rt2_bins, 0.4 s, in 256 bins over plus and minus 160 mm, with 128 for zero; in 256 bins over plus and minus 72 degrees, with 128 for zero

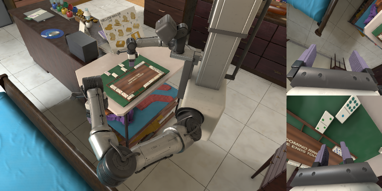R 548 -425 63, 0 0 -100, 45 -89 0, 36. L 438 281 303, 0 0 -100, 0 -100 0, 94. Base. Camera 90 761 1010, 20 -67 -72, -95 -31 3

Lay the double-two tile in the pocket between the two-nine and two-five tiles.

0 154 151 126 128 128 66 158 128 128 128 128 128 128 0 128 128 128
